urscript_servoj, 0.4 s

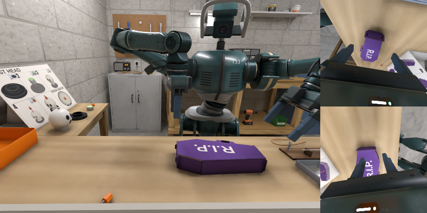R joints 122 42 -112 105 -67 85 -48, 437 -181 162, 0 1 -100, -97 -26 -1, 50. L joints 115 52 -110 109 -59 60 -36, 441 130 140, 5 -50 -87, 99 10 0, 110. Torso joints 337. Base. Camera 938 -144 341, -94 -16 -31, -18 98 2
servoj([2.1375, 0.7390, -1.9499, 1.8311, -1.1684, 1.4814, -0.8355]) # right
rq_move(139) # right
servoj([2.0060, 0.9144, -1.9272, 1.9088, -1.0263, 1.0425, -0.6254]) # left
rq_move(0) # left
set_torso([0.337])
set_base([0.000, 0.000, 0.0000])

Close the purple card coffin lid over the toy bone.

halt
